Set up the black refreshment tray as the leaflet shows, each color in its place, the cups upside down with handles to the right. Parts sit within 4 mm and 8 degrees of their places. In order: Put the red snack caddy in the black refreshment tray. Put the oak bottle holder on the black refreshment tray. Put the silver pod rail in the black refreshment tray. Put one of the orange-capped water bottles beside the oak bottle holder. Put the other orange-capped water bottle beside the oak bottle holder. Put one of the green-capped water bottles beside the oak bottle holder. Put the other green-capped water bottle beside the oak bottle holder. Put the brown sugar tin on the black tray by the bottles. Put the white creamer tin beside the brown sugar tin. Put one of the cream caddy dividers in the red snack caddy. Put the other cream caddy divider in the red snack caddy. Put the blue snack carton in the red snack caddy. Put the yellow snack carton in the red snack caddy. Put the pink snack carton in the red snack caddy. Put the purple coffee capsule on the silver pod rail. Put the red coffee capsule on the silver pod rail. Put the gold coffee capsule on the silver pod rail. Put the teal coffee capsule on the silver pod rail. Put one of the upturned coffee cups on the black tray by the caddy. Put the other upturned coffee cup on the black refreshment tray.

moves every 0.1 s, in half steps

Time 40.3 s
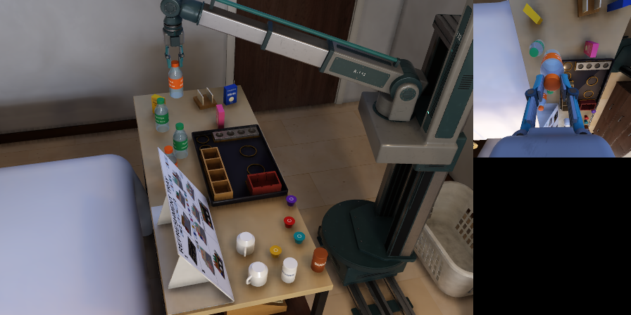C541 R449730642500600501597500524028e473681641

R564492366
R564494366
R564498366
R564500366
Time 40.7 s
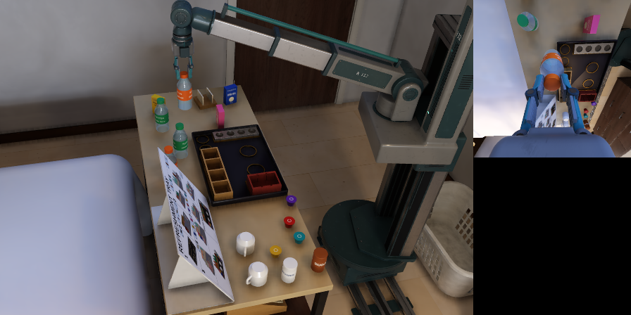C541 R459730622500600501597500524028e483680623

R564504366
R564506366
R564508366
R564510366
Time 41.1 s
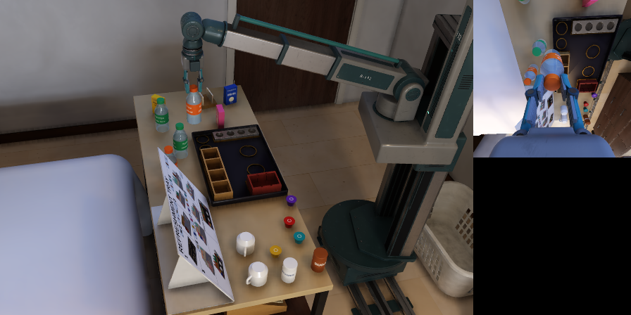C541 R469731601500600501597500524028e493682605

R564514366
R564518366
R563524368
R563530370
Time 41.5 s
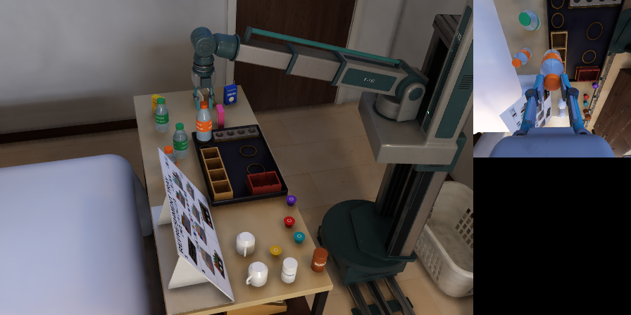C541 R479733580500600501597500524028e502684587

R563538372
R560550375
R555562381
R549578396
